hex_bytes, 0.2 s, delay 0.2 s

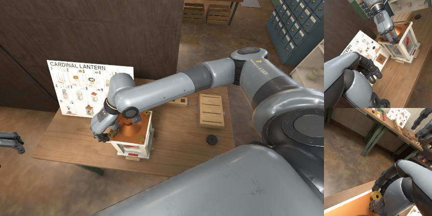R -194 530 219, 1 100 0, -88 1 -48, 15, tips 17 30 123, 25 62 124, 6 61 124, -13 40 60. L -434 426 110, 0 100 -1, -60 -1 -80, 45, tips 17 -16 123, 26 -77 125, 6 -77 125, -13 -40 66. Base. Head -23 57. Camera 1594, 0 84 54, 100 0 0

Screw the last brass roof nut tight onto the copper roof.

7F880380D80D817CFCFEA800800800800800800800800800800800800800800800800800800894800800800800800800800800800800800800800800800800800
